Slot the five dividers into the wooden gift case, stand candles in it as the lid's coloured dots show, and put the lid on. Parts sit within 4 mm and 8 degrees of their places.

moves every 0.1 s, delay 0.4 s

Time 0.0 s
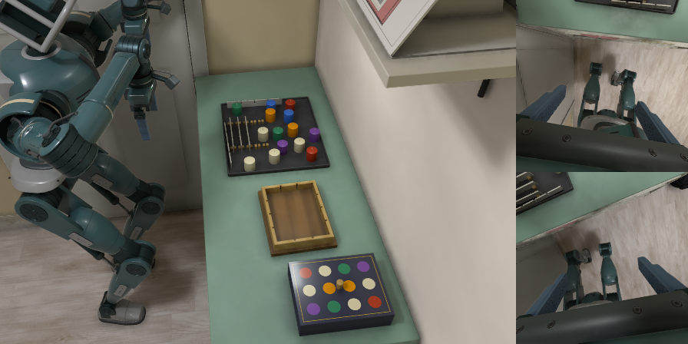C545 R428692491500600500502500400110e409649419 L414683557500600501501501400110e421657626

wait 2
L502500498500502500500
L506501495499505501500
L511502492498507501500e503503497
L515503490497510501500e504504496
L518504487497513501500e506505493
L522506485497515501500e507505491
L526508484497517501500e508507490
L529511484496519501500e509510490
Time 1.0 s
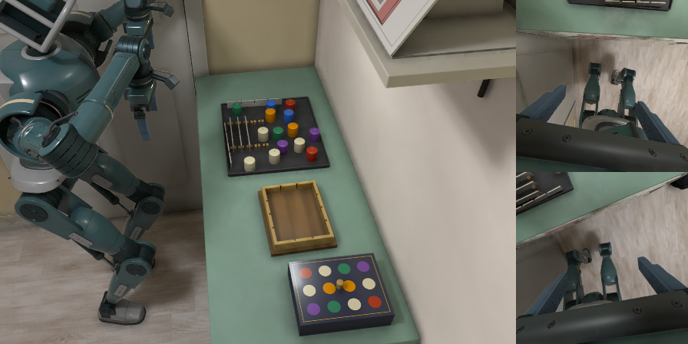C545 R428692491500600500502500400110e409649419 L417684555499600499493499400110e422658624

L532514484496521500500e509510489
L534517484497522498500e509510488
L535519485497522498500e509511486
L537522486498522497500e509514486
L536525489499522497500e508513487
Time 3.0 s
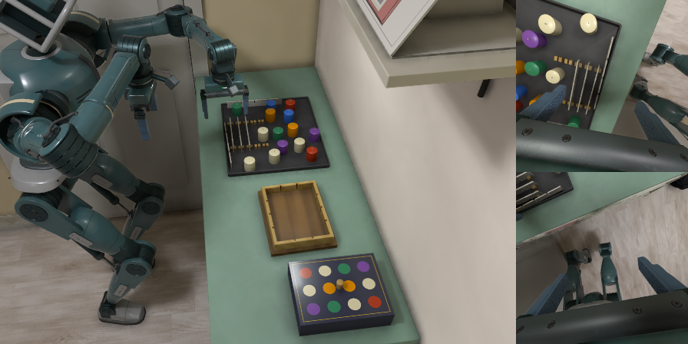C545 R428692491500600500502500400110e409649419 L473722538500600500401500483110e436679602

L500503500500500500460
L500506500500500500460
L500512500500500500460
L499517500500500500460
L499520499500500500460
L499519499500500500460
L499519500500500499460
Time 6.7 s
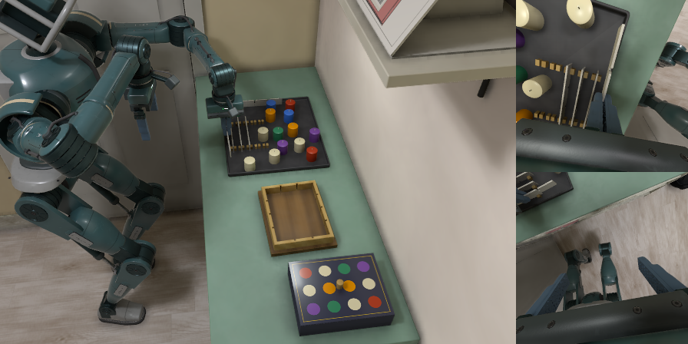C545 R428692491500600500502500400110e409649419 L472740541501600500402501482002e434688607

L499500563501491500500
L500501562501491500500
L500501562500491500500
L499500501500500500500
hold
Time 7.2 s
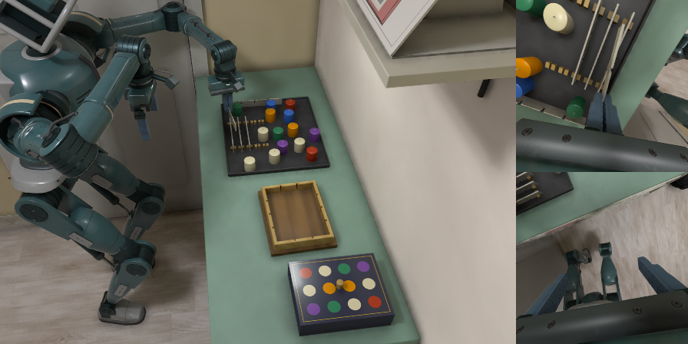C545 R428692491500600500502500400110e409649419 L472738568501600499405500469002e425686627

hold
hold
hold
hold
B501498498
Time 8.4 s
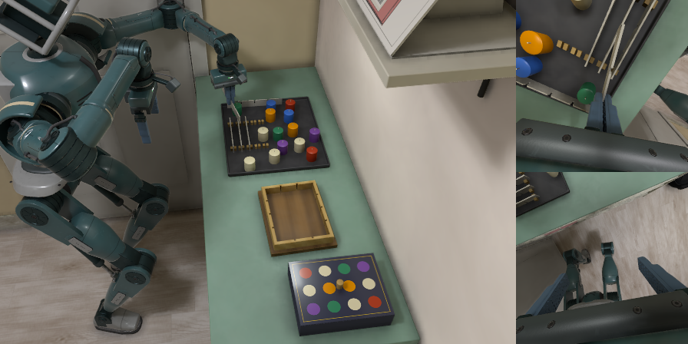C545 R430692487500600500501500400110e410649416 L474739573500600500406500465002e423687630

B518468479
B520466478
B521464478
B521463477
B522463476
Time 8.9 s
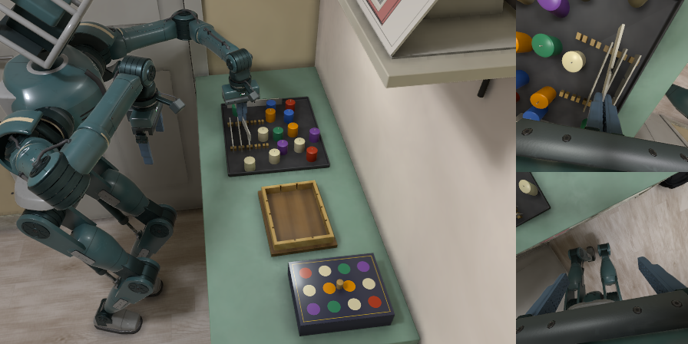C545 R436692465500600500493500400110e411649394 L486739548500600500404500472002e441687607

B521464476
B521464477
B521464477
R500500500 B520466478
B518469480
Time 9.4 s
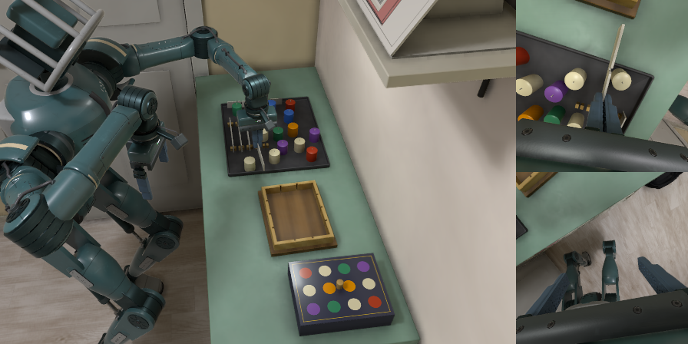C545 R441692439500600500485500401110e410649374 L498739518500600500402500480002e456687583

B517471482
B515474484
B513478486
B511482488
B509486490
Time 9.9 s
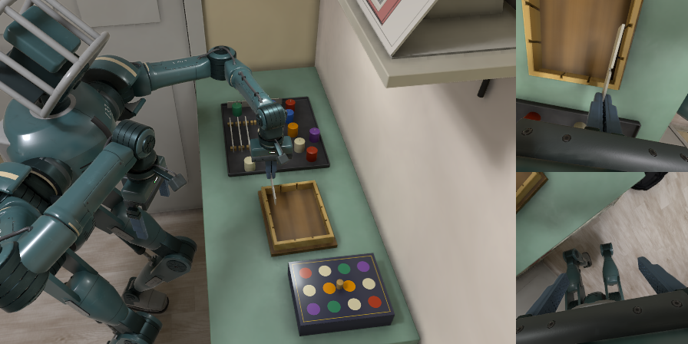C545 R444692410500600500476500403110e408649346 L509739483500600500401500489002e474687550

B506489493
B503494496
hold
hold
hold
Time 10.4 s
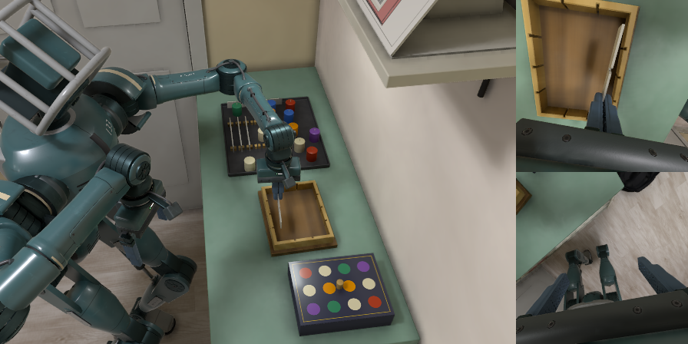C545 R445692397500600500472500404110e405649334 L512739467500600500400500494002e480687535

hold
L507500499500499500500
L517501499500497500500
L532502498500494500500
L543504497500493500500
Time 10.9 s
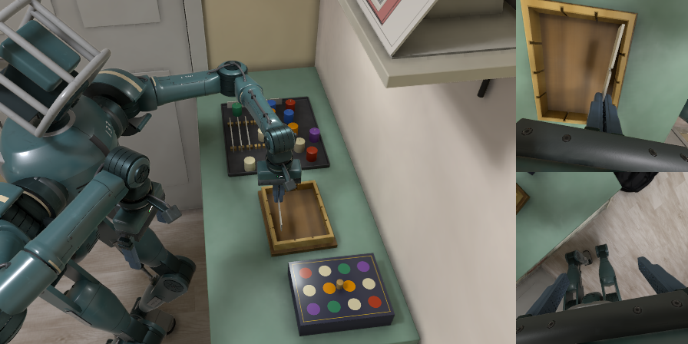C545 R445692396500600500472500404110e405649333 L512739466500600500400500494002e481687534

L535506497500494500500
L522507498500496499500
L510505499
L503502500
hold
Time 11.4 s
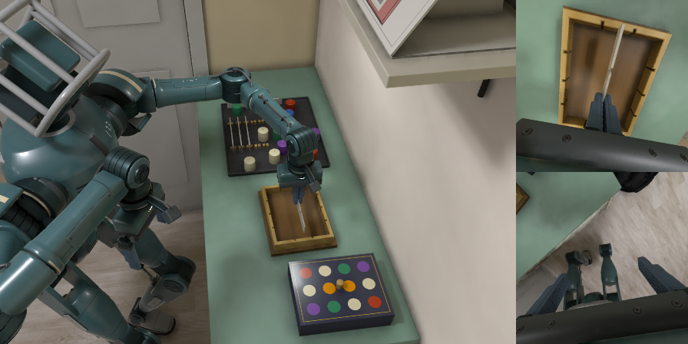C545 R445692396500600500472500404110e405649333 L529740465499600500401499484002e483688525

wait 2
L499502500
L498504499
L498505499
L499505499
L500504500
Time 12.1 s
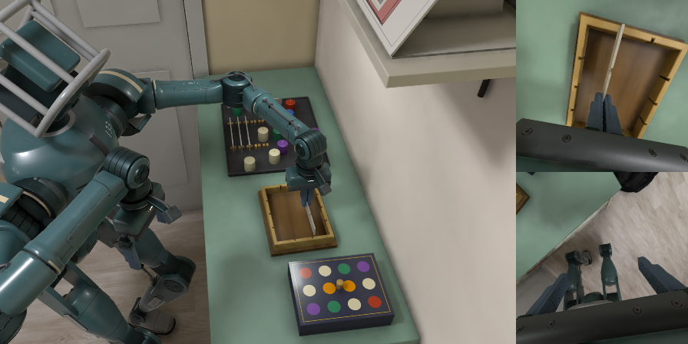C545 R445692396500600500472500404110e405649333 L531742465500600500402500483002e484688523

L500504500
hold
hold
hold
L500505500
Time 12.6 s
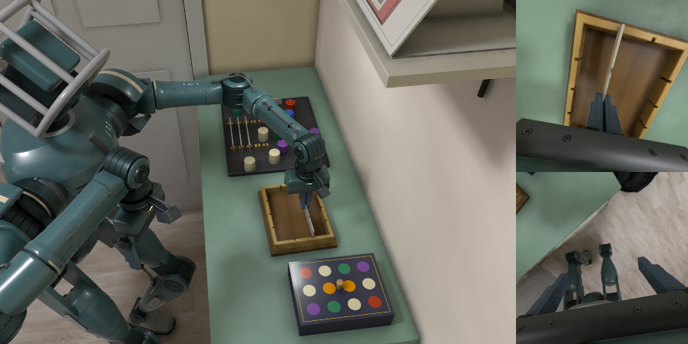C545 R445692396500600500472500404110e405649333 L531744465500600500402500483002e484689523

L500511500
L500513500
L500512500501500500500
L500508500
L500505500
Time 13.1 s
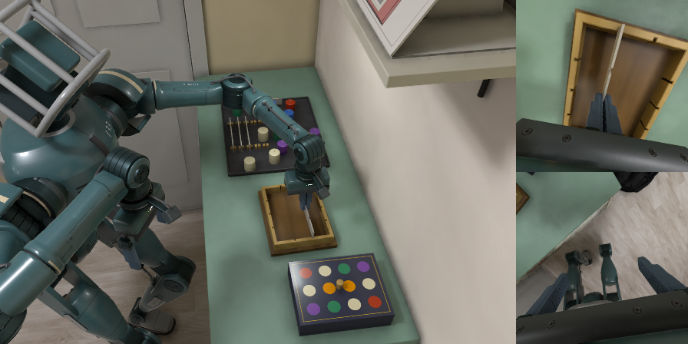C545 R445692396500600500472500404110e405649333 L531745465500600500402500483002e484690523

L500503500
L500503500500500501511
hold
L500500500
L500488500e500492502
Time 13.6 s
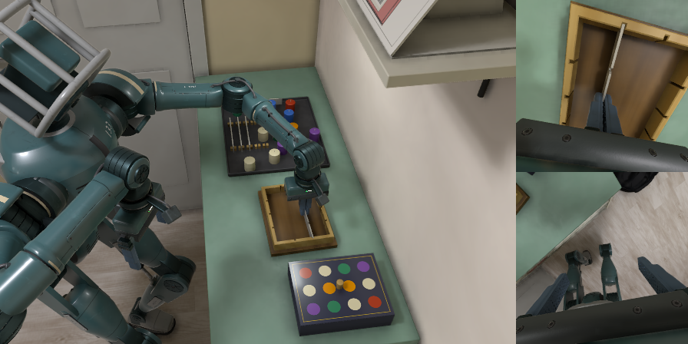C545 R445692396500600500472500404110e405649333 L531750465500600500402500483002e484692523

L499478501500499499500e501487503
L498477509500497499500e500488509
L495481520500494500500
L490487537500488501500
L486492553500482500500
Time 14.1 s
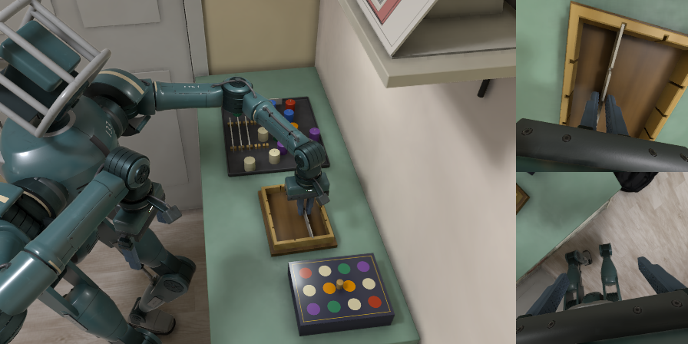C545 R445692396500600500472500404110e405649333 L531747465500600500402500482013e484690523

L485496561500480500500
L484499561500480500500
L484500560500480501500e470496546
L484500561500480501500e467493543
L484499560500480500500
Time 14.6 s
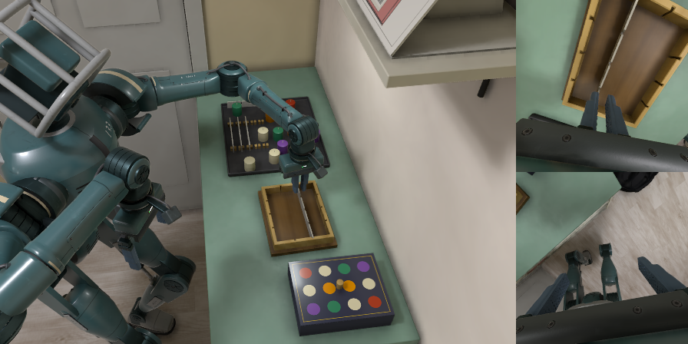C545 R445692396500600500472500404110e405649333 L525740484501600500408501461013e476687544

L484500560500480500500
L484500560500480501500
L484500561501480501500
L484500561501480500500
L484499561500480500500
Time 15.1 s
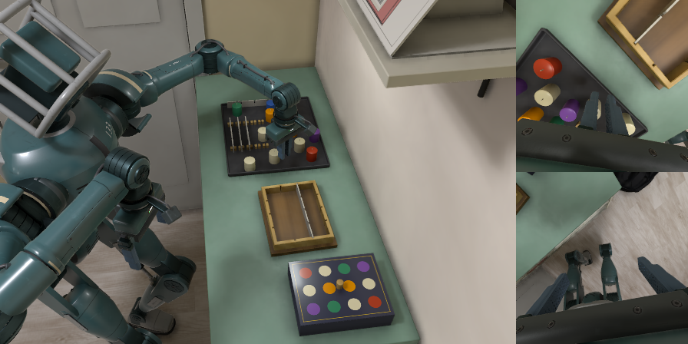C545 R445692396500600500472500404110e405650333 L516740514500600500427500432013e460686564

L484499560500480500500
L484500561501480500500
L484500559501481500500
L483500560501480500500
L483502561500480500500
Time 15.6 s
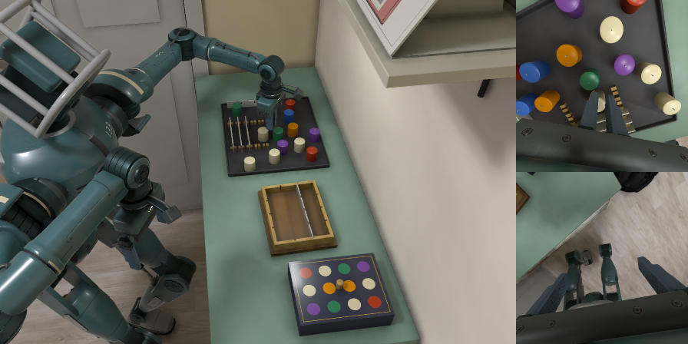C545 R445692396500600500472500404110e405650333 L506739551500600500462500408013e434683579

L484503558500481500500
L488505543501486500500
L493506526501491500500
L497504512
hold
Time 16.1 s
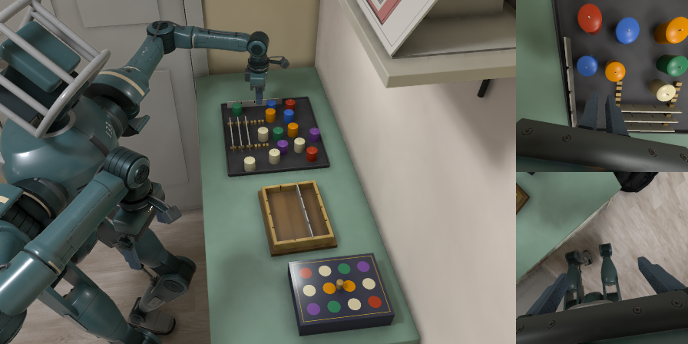C545 R445692396500600500472500404110e405650333 L496740584500600500499500400013e421681582

hold
hold
L501505497500499500500
L502511496
L501516497
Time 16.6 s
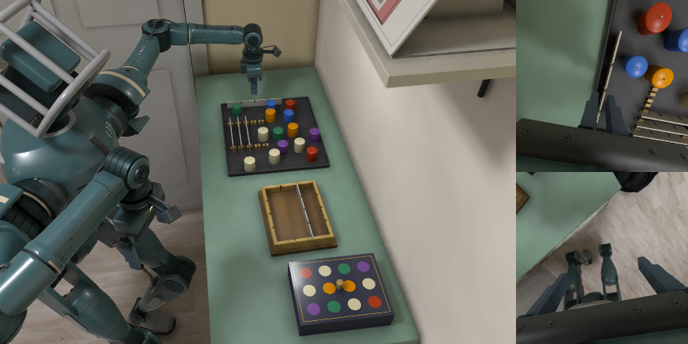C545 R445692396500600500472500404110e405650333 L493742594500600500511500401013e419680583

L500518498
L500516499
L500513500
L500509500
L500506500500500500487
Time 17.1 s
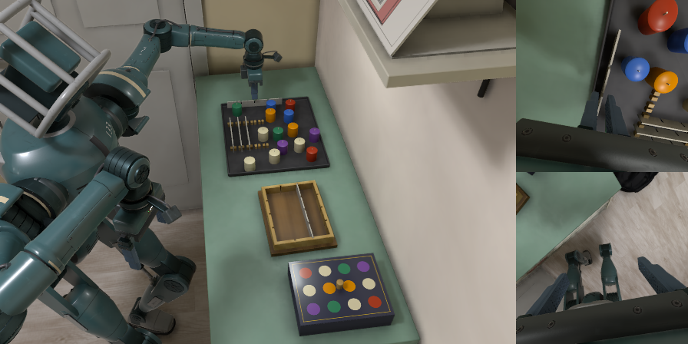C545 R445692396500600500472500404110e405650333 L494748593500600500512500401013e421680582

L500503500
hold
hold
L500499500
L500492500
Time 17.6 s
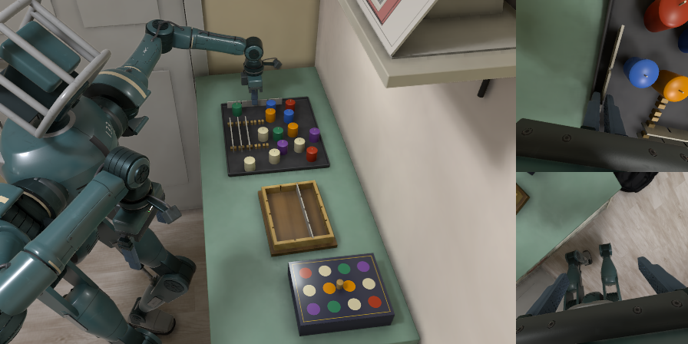C545 R445692396500600500472500404110e405650333 L494753592500600500512500401004e421681582

Re500500499 L500482500e496503501
L500474500
L501471498
L502478491500503501500
L504488480500507500500
L507494462500512500500
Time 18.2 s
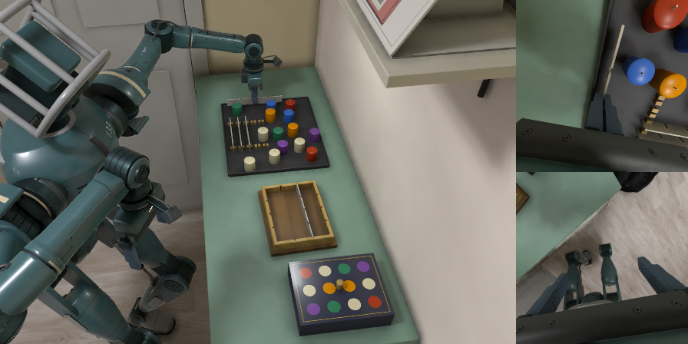C545 R445692396500600500472500404110e405650333 L494749592500600500512500401002e420681583

L509496447500517500500
L511499440500520500500
L512500439499520500500
L511501440499520501500
L511501439499521501500
